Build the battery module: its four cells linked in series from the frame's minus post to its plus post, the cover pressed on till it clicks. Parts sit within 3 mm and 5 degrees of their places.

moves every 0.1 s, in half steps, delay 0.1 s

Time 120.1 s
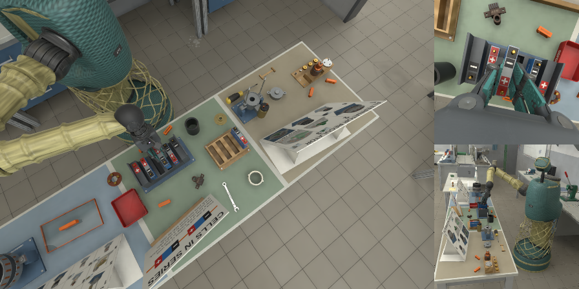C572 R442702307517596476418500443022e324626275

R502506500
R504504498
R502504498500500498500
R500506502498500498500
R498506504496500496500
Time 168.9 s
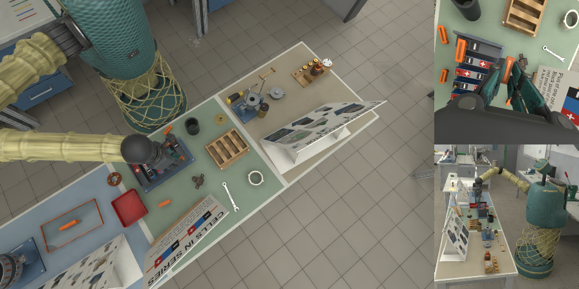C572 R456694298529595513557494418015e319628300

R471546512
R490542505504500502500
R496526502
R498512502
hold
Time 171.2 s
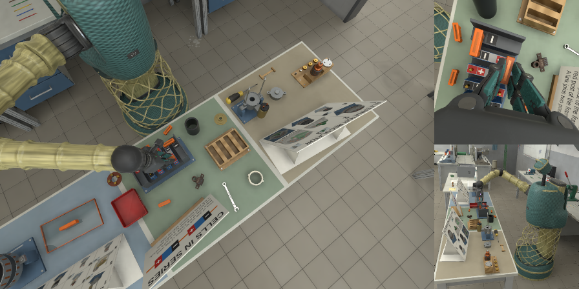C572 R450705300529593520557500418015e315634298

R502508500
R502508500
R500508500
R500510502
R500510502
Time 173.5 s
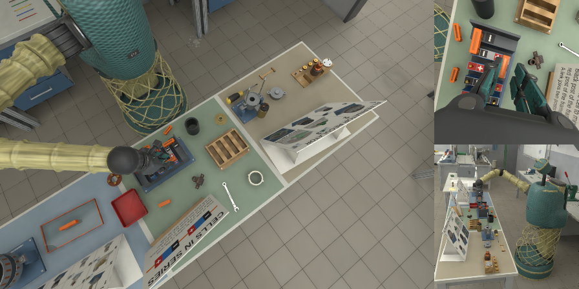C572 R449698295530594517555498417031e314631299

R484514403486512503500
R484524403490512503500
R484532407498512502500
R484542413506510500500
R487554427512508497500
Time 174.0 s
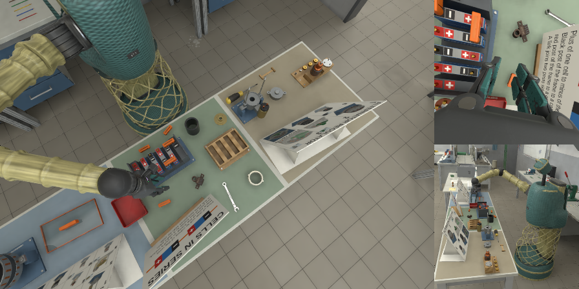C572 R445703269529595509546494412033e314635298

R490558445512506495503
R494558466508506497500
R497552484
R500538496500502500500
R502522500500502498500
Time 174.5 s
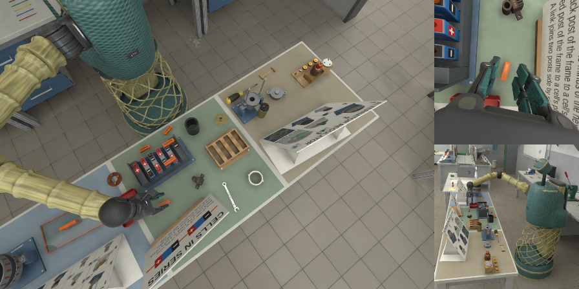C572 R443718258531594515542500409036e316643295

R500510502
R500504502
hold
hold
hold
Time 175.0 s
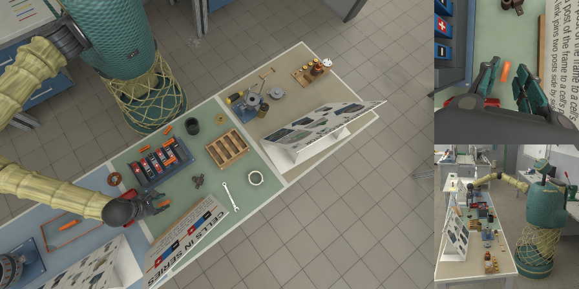C572 R443720258532594515542500409036e315644295

R502516500500500502494
R504534500498500502493
R504546500
R500542500
R500532500
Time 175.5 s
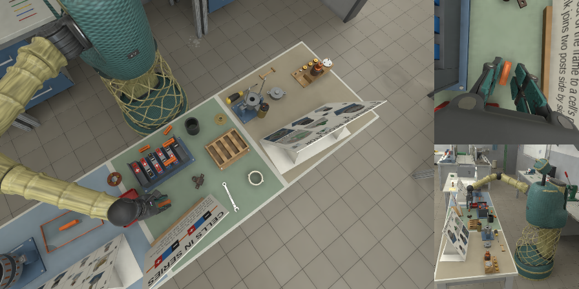C572 R443729258531594514542500409029e317647294

R500520500
hold
R500500502
R500498502500500500471
hold
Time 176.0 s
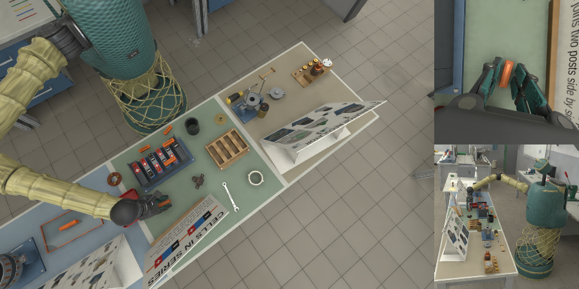C572 R443732258531594514542500409025e318648294

hold
hold
hold
hold
R502480500
R502458502
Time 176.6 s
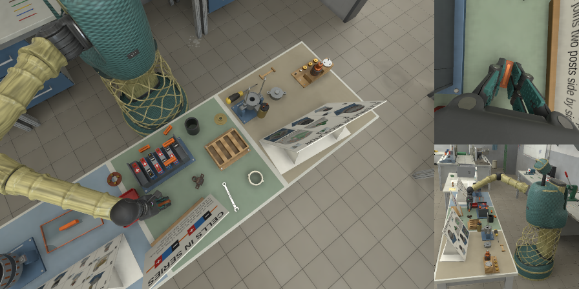C572 R443730258531594514541500409015e317648294

R498432504496498502500
R496416506488498505500
R491404515478498507500
R484402525470496508500
R473408542467496510500
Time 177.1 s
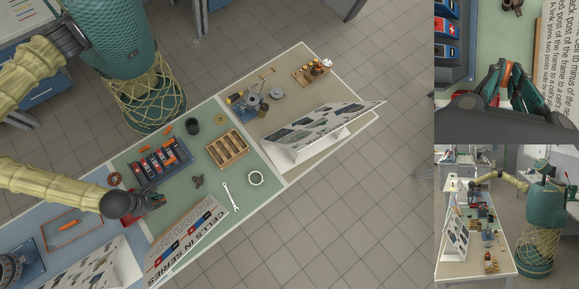C572 R441708261528596501543488411015e313635298

R466422556471496510500
R457442573486492507500
R447462586504490504500
R446480588522490499500
R448492588534488496500
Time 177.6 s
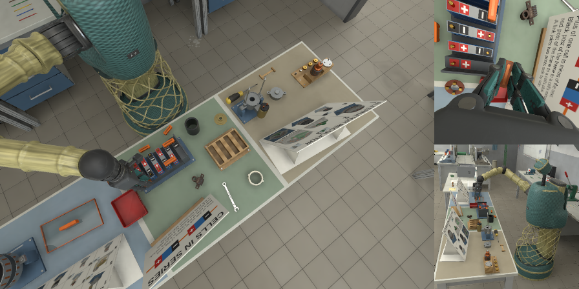C572 R429694281525597495550483415015e297629305

R450502587536488494500
R451512583530488494500
R464528564522490497500
R479542541514494499500
R491540519
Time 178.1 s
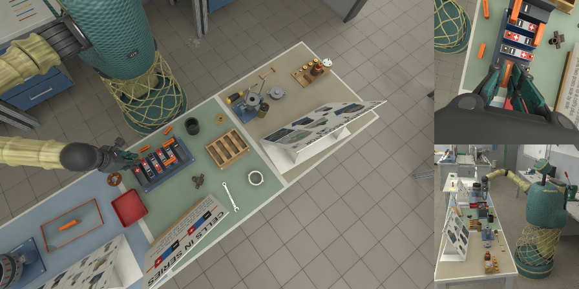C572 R418699299528594519557499418015e284638307

R496528506
hold
R500504502
hold
hold
R502500500
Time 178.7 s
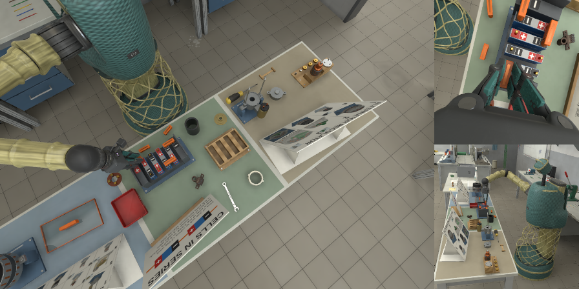C572 R417703299528594520557500418015e283640307

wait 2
R500500502
hold
R500502502
R500506500500498500500
R500508500
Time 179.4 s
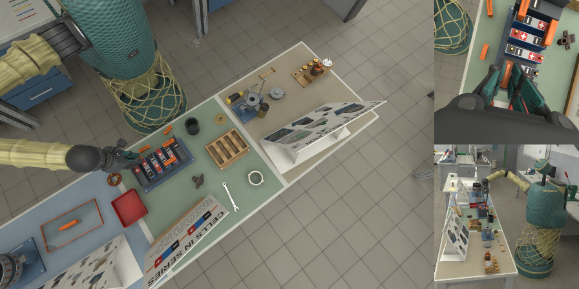C572 R418704299528594520557500418015e284640307

R500508500
R500508502500500498500
R500508502
R500508500
R502508500
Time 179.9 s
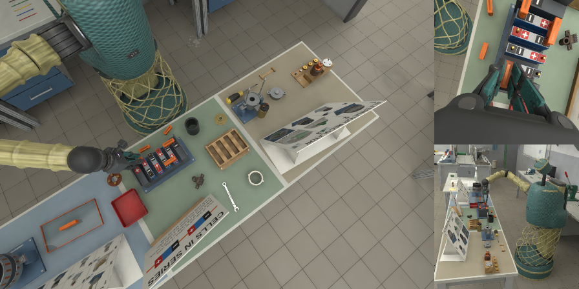C572 R417706299529594520558500418015e283641307

R502508502
R500508502
R500510502
R500508500
R502504500
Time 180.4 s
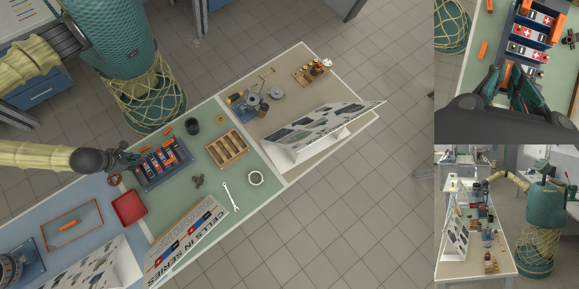C572 R417709299529594520558500418015e283642306

hold
hold
hold
R500502502502500500512
R500500502
R502500502500500500500
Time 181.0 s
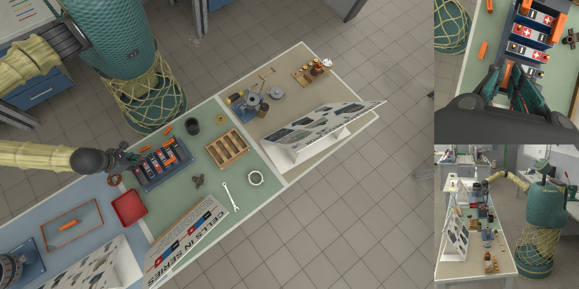C572 R417709299528594520558500418028e283642306

hold
hold
R500498500
hold
hold
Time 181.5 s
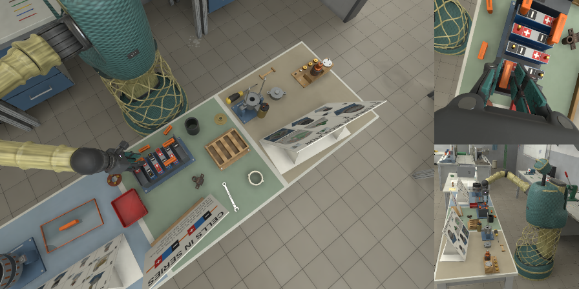C572 R417709299529594520558500418027e284642306

hold
R500482502
R502464504
R507448514494496504500e508480501
R516446529486494507500
R527466550479492509500
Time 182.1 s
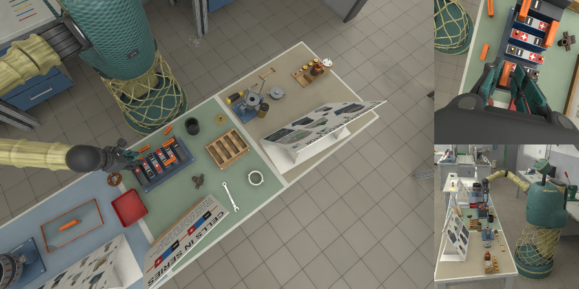C572 R418701301527595518559499419027e285637307

R535488570471490512504
R539508578469488512500
R541514581471488510506
R542520585479486509500
R542524589485484511500
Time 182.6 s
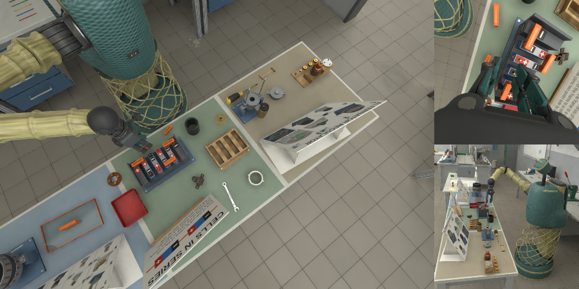C572 R428700320517598495567485428034e304621306

R544530589493482516500e616458494
R542536585497484522500
R535546572498486526500
R528554560498488524503
R519556539495490518500
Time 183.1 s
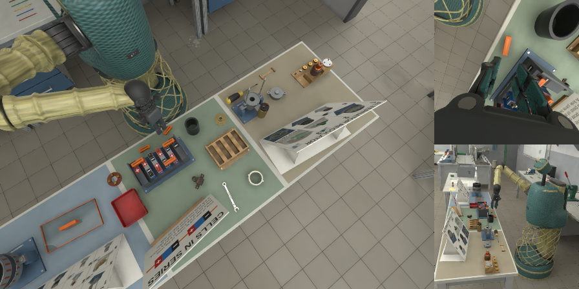C572 R439710342499599490579495439034e338611306

R507554520495492514500
R503540508
R500524504
R498510502
hold
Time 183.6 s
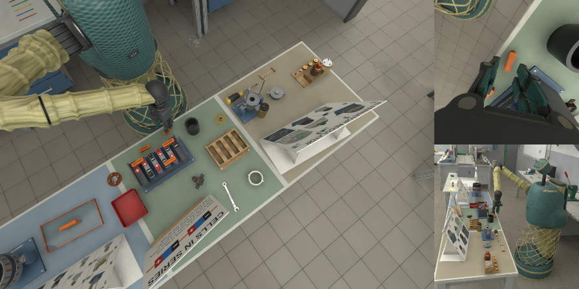C572 R440721346491599487582500443037e349612306

R502500500
hold
R500500500
hold
hold
hold
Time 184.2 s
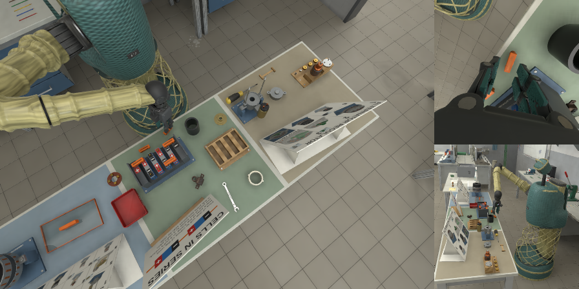C572 R441721346491599487582500443037e349613306

R504518498500500500491
R506534496500502500488
R506544496
R504544498
R502534500
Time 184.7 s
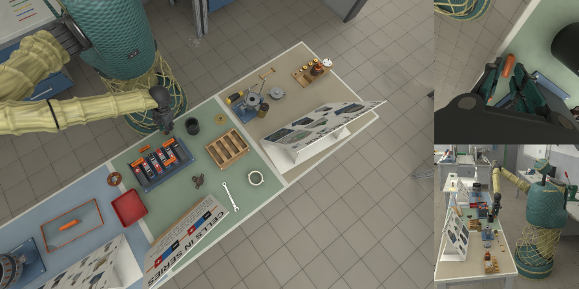C572 R441730345491599487581500442025e353616304

R500520500
R500508500
R500502502
hold
R500500500500500500475
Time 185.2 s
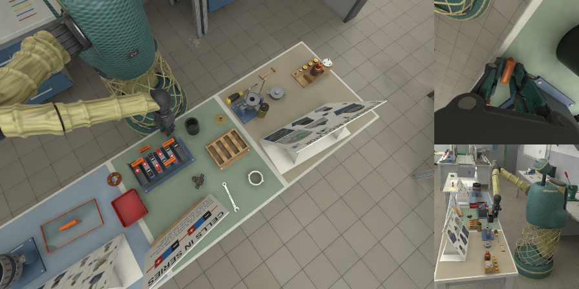C572 R442733345491599487581500442025e354618304

R500500500
hold
hold
hold
hold
R500482500e494496502
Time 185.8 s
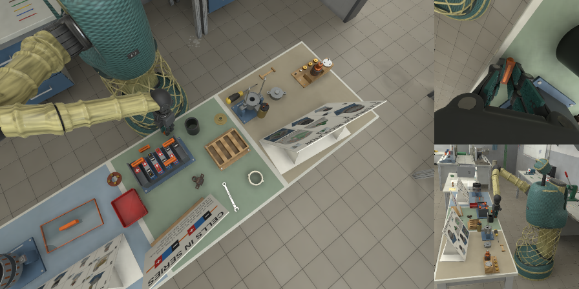C572 R442733345491599487581500442015e354618304

R500462500e484488505
R500442498500504498500e470476508
R499428492498510496500e463470512
R497416480497514492500
R494414466499516488500
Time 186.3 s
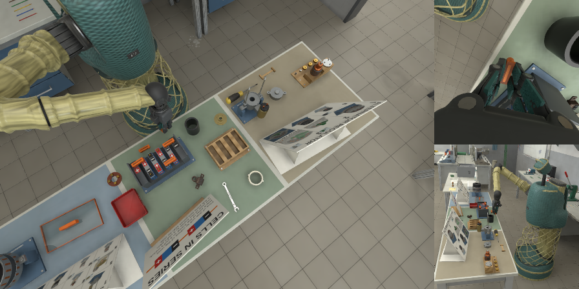C572 R441717343494599487578497437015e345612306

R488420447499518488500
R485432431498520494500
R483446419500520502500
R480458411503520510500
R480474413503518512500
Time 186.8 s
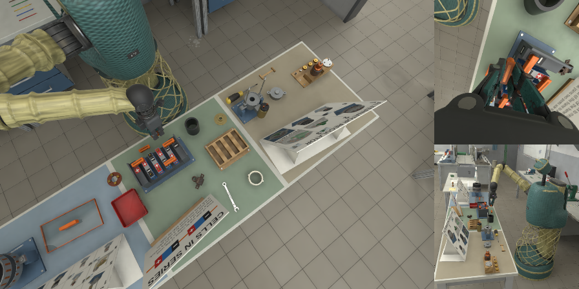C572 R437699324494599489565495424015e327609307

R483488419501516512500
R486512441501512510500
R492532464500508506500
R497534484
R500524496498502500500
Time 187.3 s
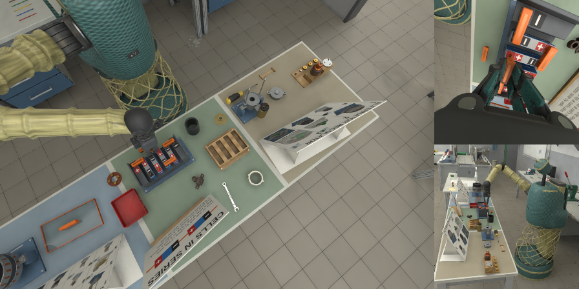C572 R434703310487599491557501418015e327612306

R500510502
hold
hold
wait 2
R500502502
R500506502
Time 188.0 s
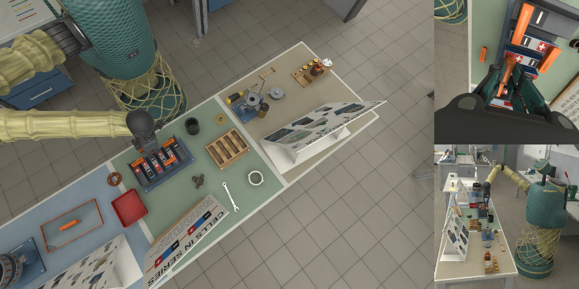C572 R433704310487599491557500418015e327613306

R502508502
R502508502
R500508502
R500508502
R500508500
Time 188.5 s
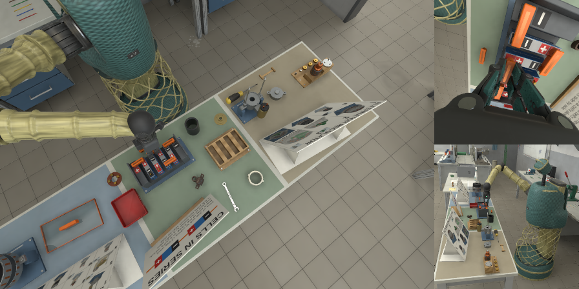C572 R434707311487599491557500418015e328613305

R500510500
R500510500
R500510502
R502508502
R502508502
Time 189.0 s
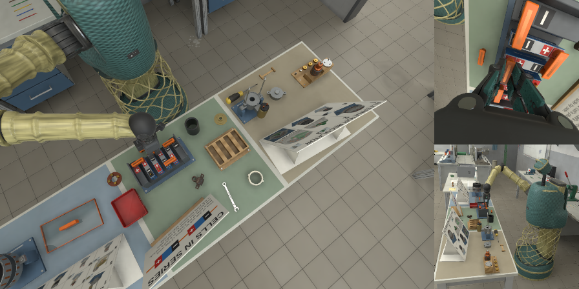C572 R434709311487599491557500418015e328614305

R500506502
hold
hold
R500502502500500500512
hold
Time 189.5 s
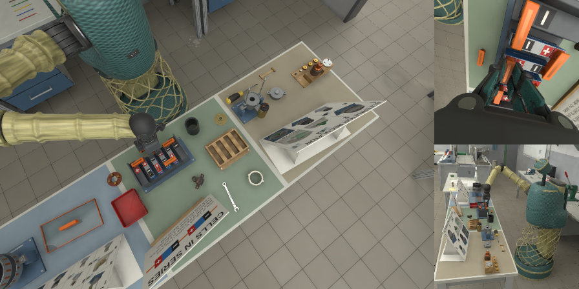C572 R434710311487599491557499418017e328614305

hold
R502498500
hold
hold
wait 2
R500482500e496500500
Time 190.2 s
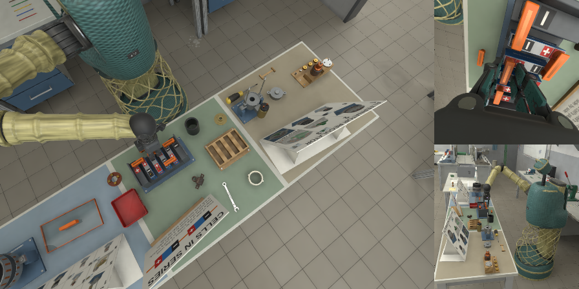C572 R434710311487599491557500418028e328614305

R498464502
R490450507502502494500
R479448513505502486503
R458470525507502478500
R438500536508504471508
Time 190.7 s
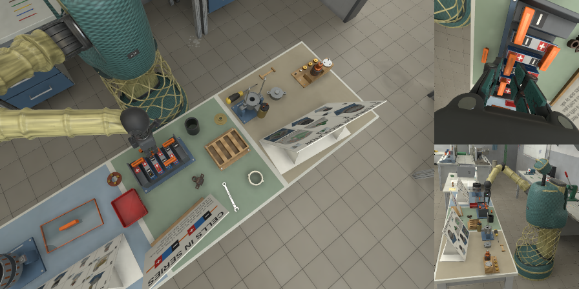C572 R431699313495600493556497417030e314615306

R432524540510504467500
R436540538512504467500
R448554531512504469500
R464562524512504473500
R481560515511502479500
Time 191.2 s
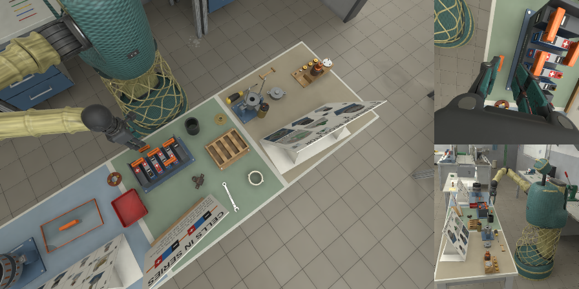C572 R415709322523597501551489415036e282636309

R493554509509502483500
R498538504
R498524502
hold
R502502500
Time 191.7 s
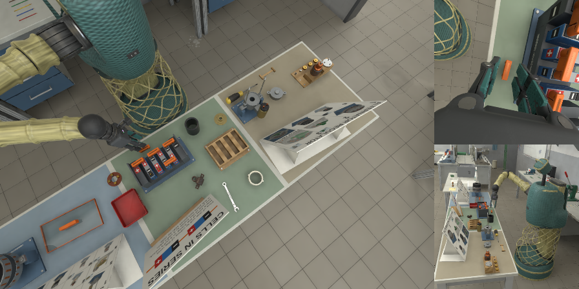C572 R413720324532594506549488413036e277643309

hold
hold
hold
R504516498500498498493
R508534493500496498492
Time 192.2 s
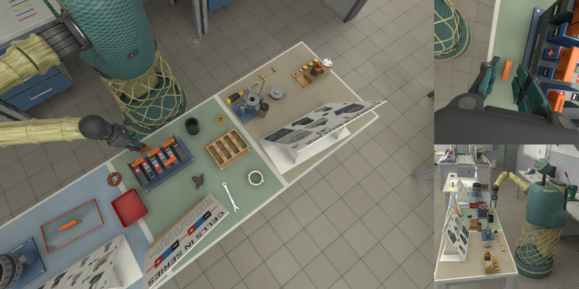C572 R413721323533594506549488414034e277643309

R507546491500496498500e509520489
R506544494
R502534498500498500500
R502520500
R502508500
